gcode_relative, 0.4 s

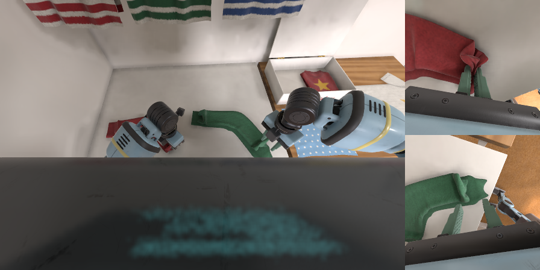R 379 -243 215, 1 0 -100, -84 -54 -1, 40. L 411 125 135, 4 3 -100, -68 -73 -5, 8. Base. Head 0 62. Camera 136 0 728, 47 0 -88, 0 -100 0

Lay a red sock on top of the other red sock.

T2 G91 G1 X-0.3 Y0.0 Z5.0 A-1.5 B1.9 C0.0 S6.0
